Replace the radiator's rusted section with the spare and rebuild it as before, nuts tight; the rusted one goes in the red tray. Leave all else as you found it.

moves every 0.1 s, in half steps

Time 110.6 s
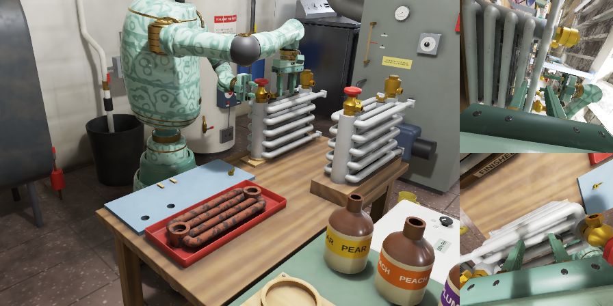C525 R557592588500600500416500446048e515543528 L539603626571501430501400500034e492597736

R451500485
R448500514
R455500539
R477500555
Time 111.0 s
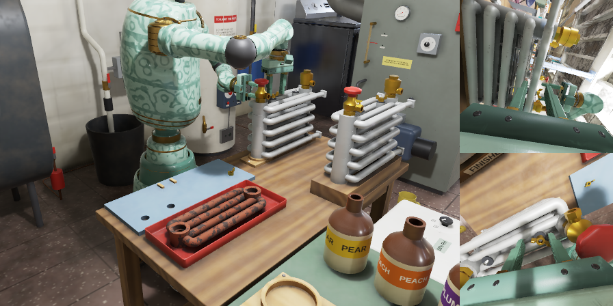C525 R547592590500600500416500446048e513544525 L539603626571501430501400500034e492597736

R503500558
R532500539
R546500515
R549498485
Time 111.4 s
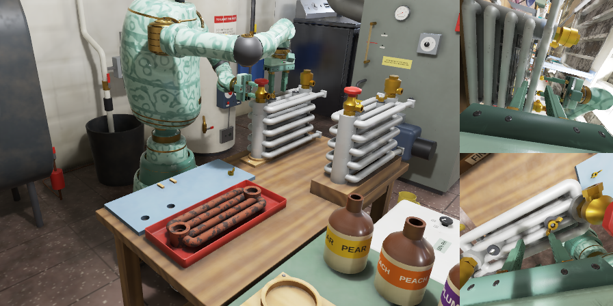C525 R552593598499600500416499447048e519544534 L539602626571501430501400500034e492597736

R544498462
R522498446
R497500442
R468500461
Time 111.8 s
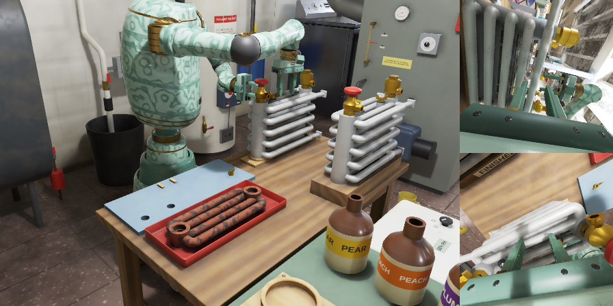C525 R557592588500600500415500447048e515543528 L539603626571501430501400500034e492597736

R451500485
R447500513
R453500538
R477500555
